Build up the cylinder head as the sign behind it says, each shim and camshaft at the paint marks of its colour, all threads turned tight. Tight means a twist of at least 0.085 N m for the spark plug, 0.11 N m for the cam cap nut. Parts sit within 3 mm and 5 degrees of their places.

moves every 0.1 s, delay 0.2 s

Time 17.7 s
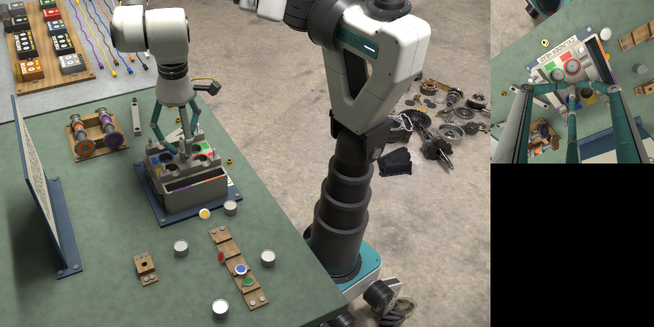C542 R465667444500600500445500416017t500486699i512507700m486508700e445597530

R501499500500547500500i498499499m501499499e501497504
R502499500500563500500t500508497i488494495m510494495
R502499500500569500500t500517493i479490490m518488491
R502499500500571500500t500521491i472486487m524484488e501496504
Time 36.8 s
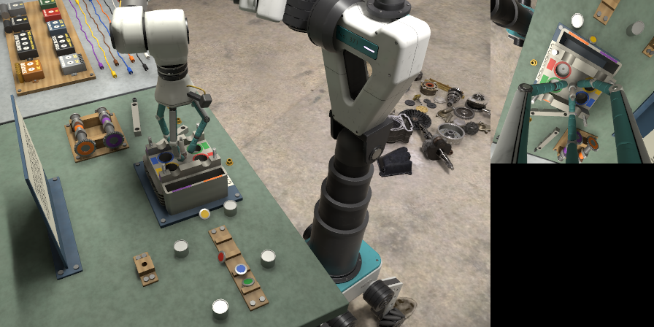C542 R465668444500600500414500450023t500482699i516509699m484509700e446597530

hold
hold
hold
hold
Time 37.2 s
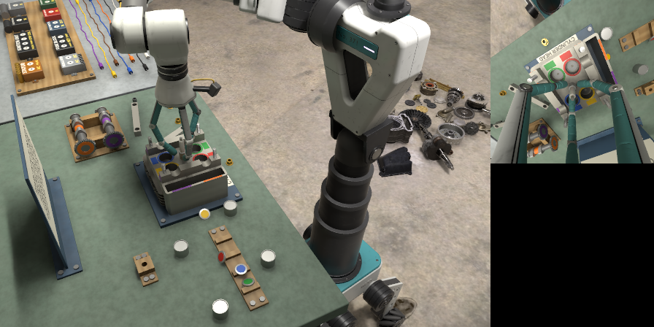C542 R465668444500600500444500417023t500482699i516509699m484509700e445598530

R502499500500497500500t500504500i496498500m505498500
R502499500500494500500e501499502
R502499500500497500500t500504500i496498500m505498500
R502498500500506500500t500504500i496498500m505497500
R502499500500527500500t500504500i495497500m505497500
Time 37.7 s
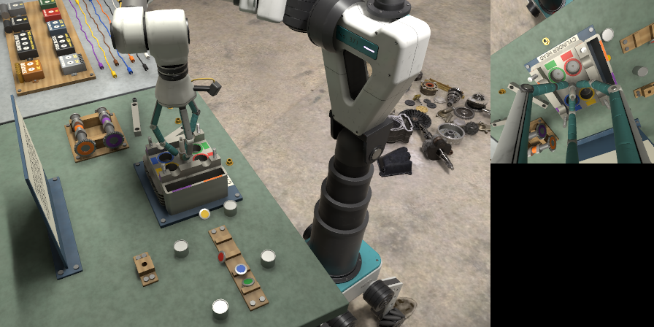C542 R465668444500600500447500415017t500485699i513508700m488507700e445598530

R501499500500548500500t500504500i499500499m501499499e501497503
R501499499500563500500t500506498i490495496m510493496
R502499499500569500500t500513494i481490491m518488491
R501499499500571500500t500513494i479490491m519487491e501497504
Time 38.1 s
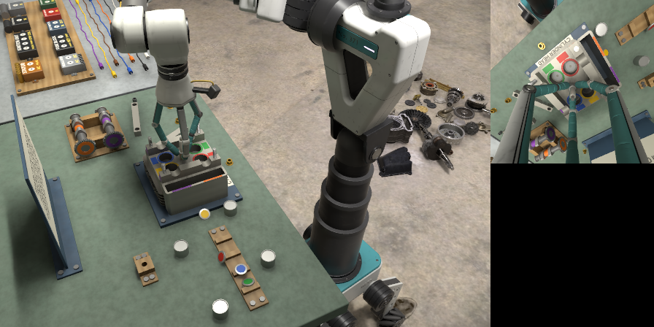C542 R465668444500600500428500431013t500488700i512506700m489507701e445597530

R501499499500571500500t500515494i478489491m521487490
R501498500500571500500t500517494i476488490m523486489e502495504
R502498500500571500500t500519492i474487488m525485487
R501498500500571500500i474488488
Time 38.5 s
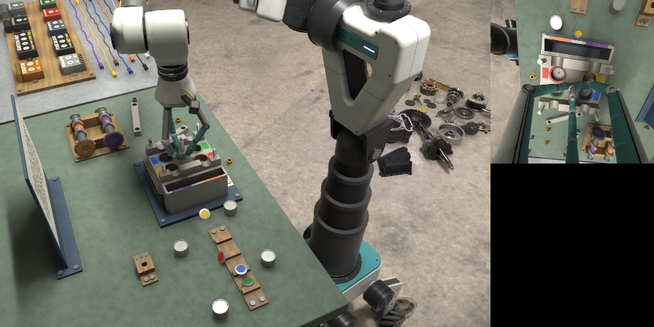C542 R465668444500600500400500494010t500488699i511505699m491506699e446596530

R501499500500571500500t500517493i476489489m522486489e502494504
R501498500500572500500t500515495i478491491m520487491
R501498500500572500500t500517494i476490490m522486490
R501498500500572500500t500519493i474488489m525485488
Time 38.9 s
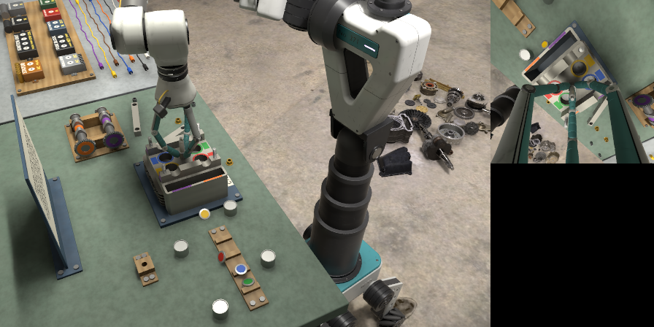C542 R465668444500600500436500577010t500488698i511505699m491506699e446594530

R501498500500571501500i474488488e502494502
R501498500500571501500t500517494i477490490m523486489
R501498500500571500500t500519493i474488489m525485488
R501498500500571500500e502493503
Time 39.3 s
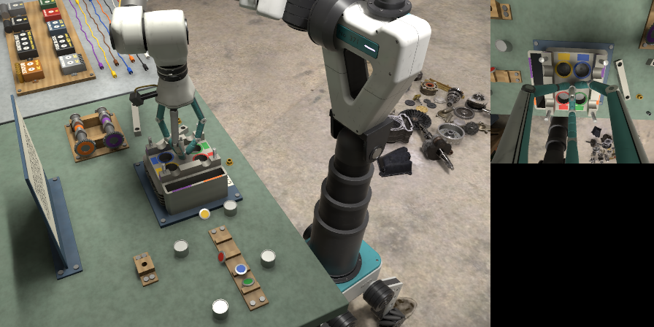C542 R465668444501600500504500600010t500488698i510505699m490505699e446592530

R501498500500571500500
R502498500500572500500
R502498500500572500500
R502498500500571500500e502494501
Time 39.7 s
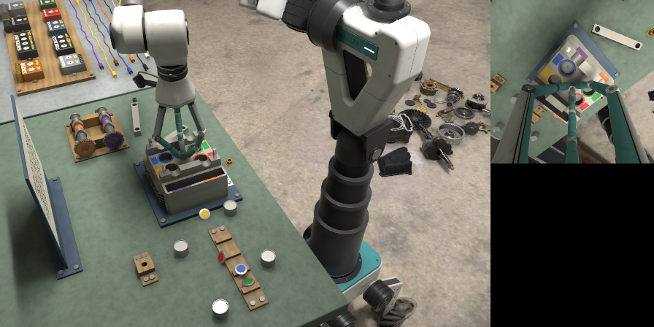C542 R465668444500600500583500556010t500489698i510506699m490505699e447590530

R502498500500571500500
R502498500500571500500
R502498500500572500500e502494502
R502498500500572500500
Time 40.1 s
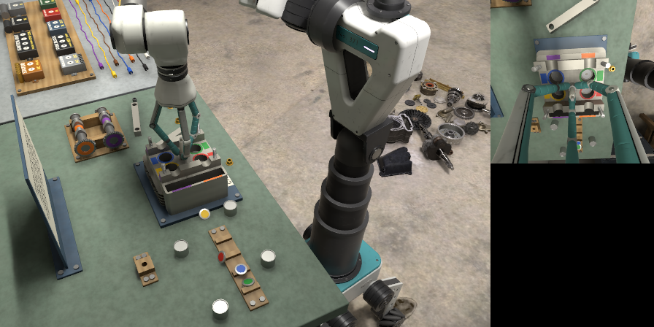C542 R465668444500600500597500476010t500489698i510506699m490505699e447588530

R502498500500568500500
R502499500500548500500
Rt500516494i478489490m522487489
Rt500512496i482492493m519489492
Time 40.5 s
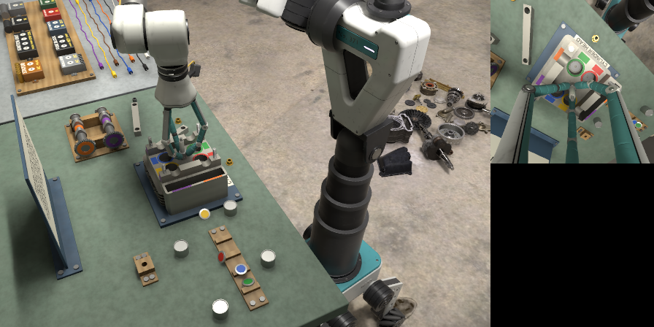C542 R465668444500600500548500412010t500489698i510506699m490505699e448586530

R502498500500503500500
Rt500513496
hold
hold
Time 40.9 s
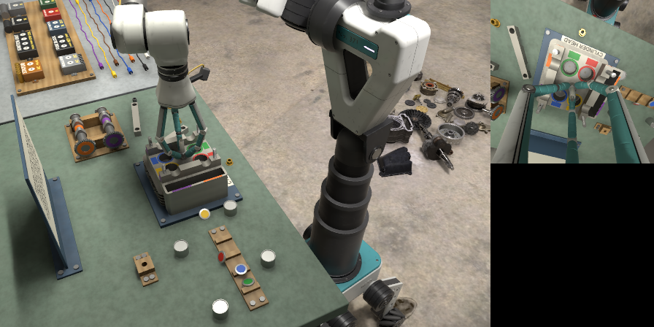C542 R465668444500600500527500404010t500488698i510506699m490506700e448585530

R502498500500497500500t500506498i491496497m510494496e501499503
R502499500500490500500t500500499i500499500m501500500e501499502
R502499500500470500500t500499500i501500500m499500500
R502499500501449500500t500498500i501501500m499501500
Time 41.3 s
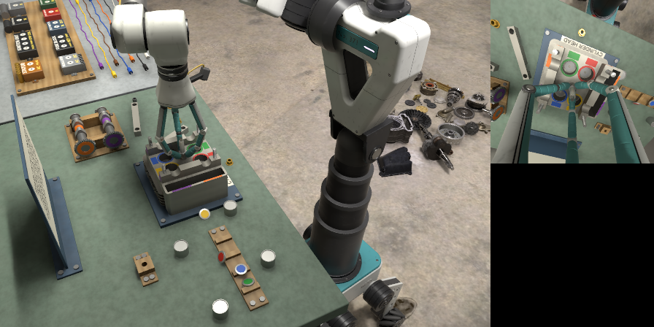C542 R465668444500600500527500404011t500488699i510506699m490506700e448585530

R501499500501434500500t500498500i502501500m499502500
R501499499500427501500t500497500i503501500m499502500e499507502
R501499499500425500500t500497500i503501500m499502499
R501498500500425500500
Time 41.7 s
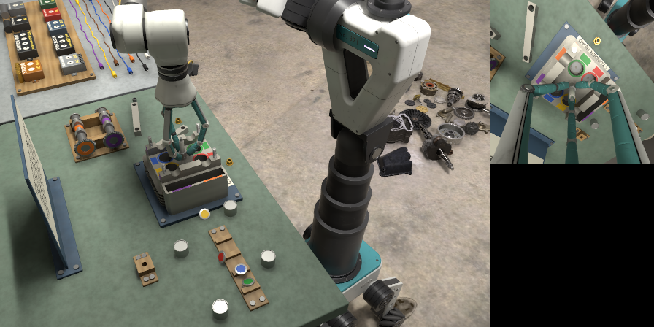C542 R465668444500600500569500428017t500486699i512508700m486506700e447586530

R501499500500425500500m498502499
R501499500500424500500i501501500e499507504
R502499500500424501500m499501500
R502498500500424501500t500499501
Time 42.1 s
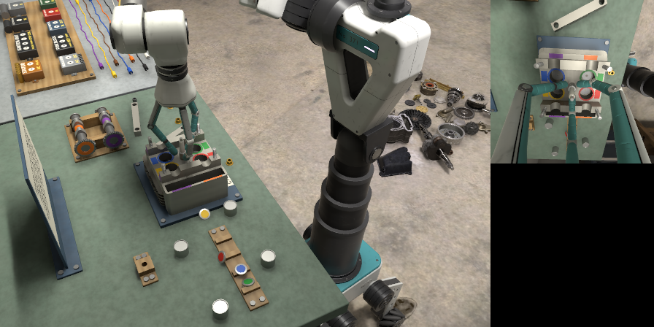C542 R465668444500600500600500507022t500483699i515509700m485508699e447589530

R502499499500425500500
R501499499500425500500e499508504
R501499499500425500500
R502499500500424500500
